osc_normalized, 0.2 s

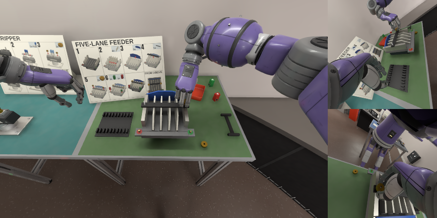R 497 -85 152, -1 1 -100, -93 36 1, 22, tips 15 27 124, 24 64 126, 6 64 125, -10 40 66. L 450 306 197, 0 0 -100, -64 77 0, 16, tips 15 -32 124, 24 -62 125, 6 -62 125, -10 -41 65. Base. Head 0 50. Camera 159 0 503, 64 0 -76, 0 -100 0

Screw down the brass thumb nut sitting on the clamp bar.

[-0.004, -0.001, 0.002, 0.006, -0.004, -0.246, 0.56, 0.001, -0.026, 0.001, 0.001, 0.016, -0.004, 0.000, -0.023, 0.000, 0.000, 0.000, 0.000, 0.000, 0.000, 0.000, 0.000, 0.000, 0.000, 0.67, 0.000, 0.000, 0.000, 0.000, 0.000, 0.000, 0.000, 0.000, 0.000, 0.000, 0.000, 0.000, 0.000, 0.000, 0.000, 0.000, 0.000]
